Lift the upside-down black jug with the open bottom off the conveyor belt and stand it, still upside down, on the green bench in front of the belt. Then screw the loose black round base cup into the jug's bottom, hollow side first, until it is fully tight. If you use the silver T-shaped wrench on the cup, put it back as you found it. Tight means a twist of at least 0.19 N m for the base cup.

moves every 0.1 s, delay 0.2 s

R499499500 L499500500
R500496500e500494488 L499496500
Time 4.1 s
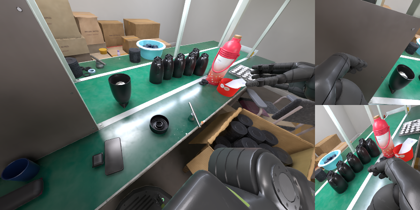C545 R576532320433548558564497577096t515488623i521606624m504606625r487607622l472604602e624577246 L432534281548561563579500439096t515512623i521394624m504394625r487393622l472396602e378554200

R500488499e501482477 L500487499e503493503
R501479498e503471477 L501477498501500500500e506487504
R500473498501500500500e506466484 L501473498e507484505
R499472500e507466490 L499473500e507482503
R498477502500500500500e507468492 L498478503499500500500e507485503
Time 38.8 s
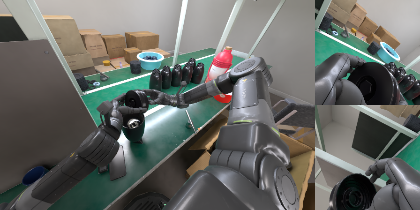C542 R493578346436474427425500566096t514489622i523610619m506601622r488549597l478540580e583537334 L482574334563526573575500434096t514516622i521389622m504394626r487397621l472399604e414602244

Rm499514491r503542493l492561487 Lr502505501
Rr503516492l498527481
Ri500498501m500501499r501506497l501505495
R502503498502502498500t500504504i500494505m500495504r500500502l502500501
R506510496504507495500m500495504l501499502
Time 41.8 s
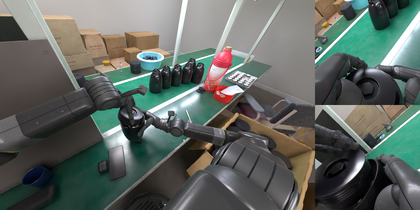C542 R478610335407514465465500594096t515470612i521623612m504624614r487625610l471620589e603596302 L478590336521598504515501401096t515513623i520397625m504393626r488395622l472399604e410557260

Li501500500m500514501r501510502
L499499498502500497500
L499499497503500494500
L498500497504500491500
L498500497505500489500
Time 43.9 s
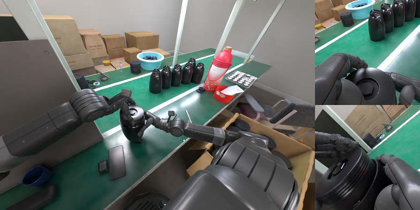C542 R478610335407514465465500594096t515470612i521623612m504624614r487625610l471620589e603596302 L479591336544589513516507402096t514513622i521397625m504393626r487395622l472399604e404569253

L498504498501500497500
L496505497502500495500e495508493
L496504497503500494500
L496504497503500494500
L496504497503500494500
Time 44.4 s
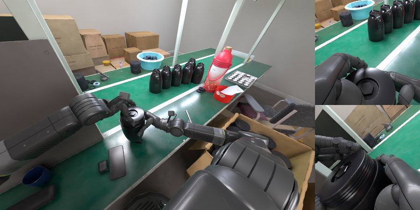C542 R478610335407514465465500594096t515470612i521623612m504624614r487625610l471620589e603596302 L478593336549586515516508402096t514513622i521397625m504393626r487395622l472399604e402572251

L496504498502500494500
L496505498502500495500
L498504498
L499504498
L500503499500500499500
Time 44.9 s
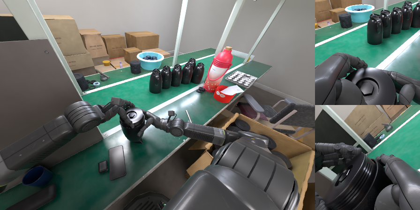C542 R478610335407514465465500594096t515470612i521623612m504624614r487625610l471620589e604596302 L477596335555581518517510402096t514513622i521397625m504393626r487395622l472399604e400578247

L499503499
L499502499
hold
hold
hold
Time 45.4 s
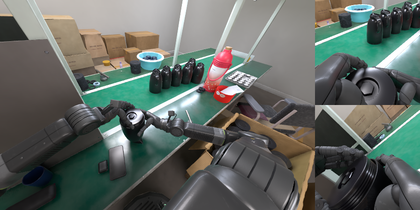C542 R478610335407514465465500594096t515470612i521623612m504624614r487625610l471620589e603596302 L477597335556581518517510402096t514513622i521397625m504393626r487395622l472399604e400579246

hold
L500500499
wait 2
Rt500504503i500497503m500495504r500495504l501498502 Lt499491502m500507501r501505501
Lt501500500m500500501r499500500
Ri500496504m500494504r500495504l501498502 Lt500501500i500499500m500499500r500499500l500499500
Rt500502501i500495504m500494504r500494504l500498502 Lt500501500i500498500m500498499r500498500l500498499
Rt500502501i500498501m500495504r500494504l500498503 Lt499501500i500497499m500498498r500498499l500498499
Rt500502501i500499500m500499500r500494503l500498503 Lt500501500i500497499m500497498r500497499l500497498
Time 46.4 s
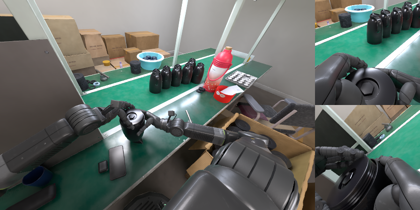C542 R478610335407514465465500594096t515474615i521620616m504618618r487618615l472618591e603596302 L477597335556581518517510402096t515516622i521396625m504391626r487393621l472399604e400579246

Rt500503502m500502499r500495503l501496503 Lt500506496i500491495m500493494r500492495l500494496
Rt500503502i500501499m500502498r501500500l501495504 Lt500507496i500491495m500494495l501494496
Rt500504502l500496504 Lt500504497i500494496m500497497r500496498l500493495
Rt500504502r500501499l500496504 Lt501500500i501496497m500501501
Rl500495504 Li501496497
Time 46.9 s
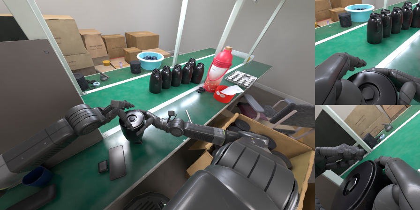C542 R478610335407514465465500594096t515478618i521619616m504618619r488615617l472612596e603596302 L477598335556581518517510402096t514522618i520391623m504384620r487385617l473394601e400579246

Rt500502502i500501500l500495504 Li501496497l499496497
Rt500499499l500499500 Lt500499500i500496497
Rt501508502i500496502m500497501r500499501l500503497 Li500496497
Rt501504501i500497502m500498501r500499500 Li500496497
Rt500505502i500496502m500497501l500502499 Li500496497l499496497
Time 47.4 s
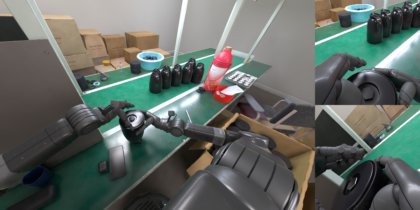C542 R478610335407514465465500594096t515481619i521619616m504617619r487615617l472608599e603596302 L477597335556581518517510402096t515519619i521391623m504386621r487386618l473393600e400579246

Rt500505502r500498501 L500496499i500496497
Rt500507502i500497501m500498501r500499500 L500489499i500496497
Rt500509502i500496501m500497501l500499501 L500486499i500496497l499496497
Rt500509503i500496502m500496502r500498501 Li500496497
Rt500510503r500499501 Li501496497
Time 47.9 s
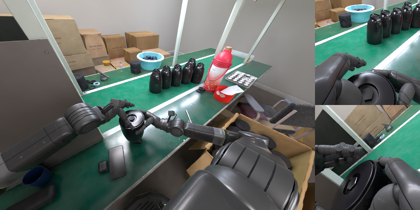C542 R478610335407514465465500594096t515484620i521616617m504616619r487615617l472610598e603596302 L477595335556581518517510402096t515519619i521391623m504386621r487386618l472391599e400577247

Rt500511503i500496502r500498501 Li501496497l500498499
Rt500513503i500495502m500496501r500497501l500499501 Li501496497
Rt500514503i500494502m500495501 L499499500501500501500t500498502i500504502m500503502r500504502l500508505
Rt500515504 L495497503502498507500t500492504i500512503m500509504r500510504l500510506
Rt500517504i500493503m500495501 L492496506504496514500t500488505i500514502m500513504r500513503l500509506
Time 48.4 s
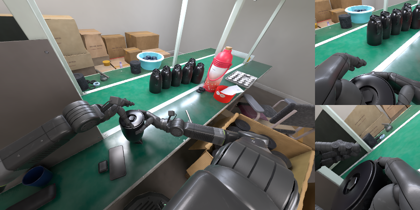C542 R478610335407514465465500594096t515484620i521615618m504615620r487614617l472609599e603596302 L477594336556581518517510402096t515519619i521391623m504387622r487387618l472390598e400577247

Rt500518504m500494501 L489494508506495518500t500488504i500509501m500512502r500511502l500507504
Rt500519504i500492503 L489494508507495519500t500490502i500508500m500510501r500510500
Rt500520504r500497501 L489494508507495519500i500505500m500512500r500512500l501505502e505482511
Rt500521505i499491504m500493502 L489495509506495519500m500511500r500505500l501502501
Rt500522505i499491504r501496501 L489495509506495519500t500494500i500503500m500505500r500506500
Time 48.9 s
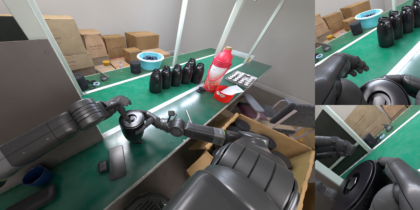C542 R478610335407514465465500594096t515484620i521615618m504615620r487614617l472608600e603596302 L472592340531590529519524405081t515503625i521409626m504405626r487405621l472402606e402571251

Rt500524505i500490504 L489496509506494519500t500496500m500503500l500504502
Rt500525504i500488504m500492502l500499500 L489496509506494519500t500496500m500501500l500506503
Rt500527504m500491502r500497501 L490498509506495519500t500497500l500502501
L492503506505497514500t500496500l500503501
L495507502503498508500t500494500i500504500m500502500
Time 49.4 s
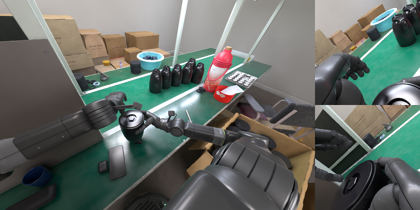C542 R478610335407514465465500594096t515485620i521615618m504615620r488614617l472607600e603596302 L465591345499592539518539410071t515498625i521411626m504411625r487411621l473408608e406564256

L497507500t500499500i500501500m500501500
L499503499t500494500i500503500m500502500
Lt500501500i500498500m500499500
Lt500502500
hold
L500501499t500504500
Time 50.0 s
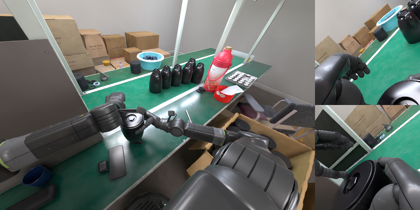C542 R478610335407514465465500594096t516485621i521615618m504615620r487614617l472607600e603596302 L464593346492591542517542411065t515492625i521412626m504412625r487411621l472409609e407565257

L500503499t500504499
L503503505t500505499
Rt499525504r501495502 L508503515
L517503522
L524502521t502504500
L530502513
L532502503
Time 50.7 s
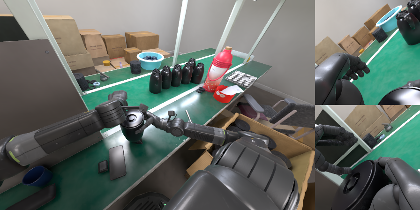C542 R478610335407514465465500594096t516485621i521615618m504615620r487614617l472607600e604596302 L468593352492591541517542411067t513494624i521412626m504412625r487411621l472409609e414565262

L531502493t503503501
L528502484
L522502476
L515502470t504503500
L505502468
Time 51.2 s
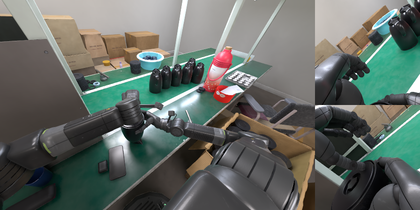C542 R478610335407514466465500594096t515485621i521615618m504615620r488614617l472607600e603596302 L481593351492591541517542411068t513495624i521412626m504412625r487411621l472409609e421567266

L495502468t504503500
L485502471
L477502476
L471502484t499504500
L467502493
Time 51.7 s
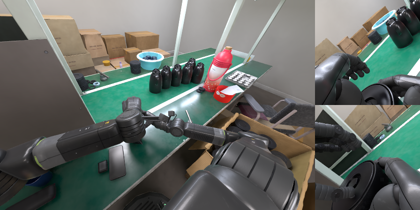C542 R478610335407514465465500594096t515485621i521615618m504615620r488614617l472607600e603596302 L481593337492590542517543411067t519494625i521412626m504412625r487411621l472409609e414569262

Rm500492502r500494502 L466502503t496503500
L469503513t495501500
L474503522t495499500
L482503528t496497500
L492502532t499496500
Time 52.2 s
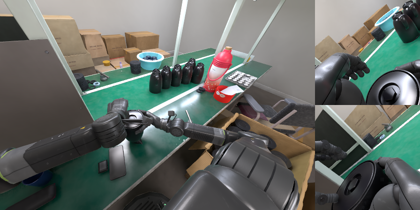C542 R478610335407514466465500594096t515485621i521615618m504615620r487614617l472607600e603596302 L467593337493591541517542411072t516500625i521412626m504412625r487411621l472409609e406570256

L502501533t500496500
L512501529t502497500
L521500524
L528500515t503498500
L531500506
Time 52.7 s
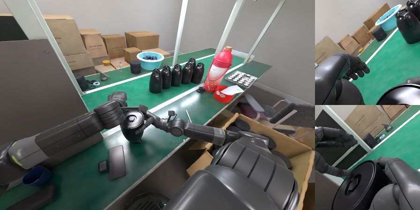C542 R478610335407514465465500594096t515485621i521615618m504615620r487614617l472607600e604596302 L467594351492591541517542411068t512495624i521412626m504412625r487411621l472409609e413569261

L531501496
L529501487t502501500
L524501478
L517501472t502503500
L507501468t502504500
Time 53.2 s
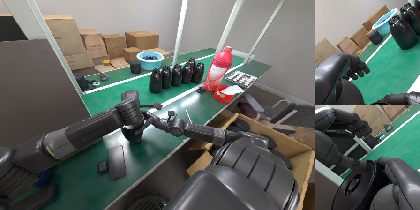C542 R478610335407514465465500594096t515485621i521615618m504615620r487614617l472607600e603596302 L481594351492591541516542411064t514491624i521412626m504412625r487411621l472409609e422571266

L498501467t502505500
L488501469t501506500
Rt501525504 L479501474
L477503482496499500500t498506500
L483505492491497498500t496505500
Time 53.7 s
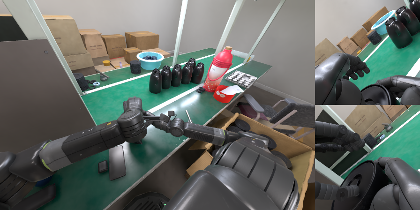C542 R478610335407514465465500594096t515485621i521615618m504615620r487614617l472607600e603596302 L482594338493590542517543411065t518492624i521412626m504412625r487411621l472409609e416574262

L491506500486496497500
L496505504484495497500t495504499
L496504504484495497500
L495504503484495496500t496504499
L495503502484495496500
